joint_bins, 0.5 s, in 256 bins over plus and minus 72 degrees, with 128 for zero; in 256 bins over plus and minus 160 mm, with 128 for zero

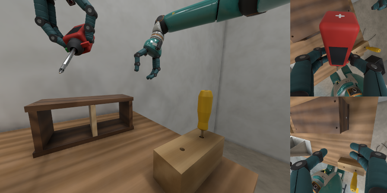R joints 134 87 -102 86 -47 80 -66, 531 -290 260, 2 42 -91, -2 -91 -42, 54, tips 0 -36 145, 12 35 147, -12 35 147. L joints 134 45 -74 88 -62 81 -44, 473 -61 319, 2 -33 -94, -49 -82 28, 35, tips 0 25 145, 12 -27 146, -12 -27 146. Torso joints 406. Base. Camera 175 -52 214, 82 -56 -14, -57 -83 0

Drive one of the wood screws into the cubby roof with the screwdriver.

128 128 128 128 128 128 128 109 128 128 128 128 128 128 128 128 128 136 132 108 113 125 155 156 41 128 128 129 128 128 128 128 128 127 128 128 128 128
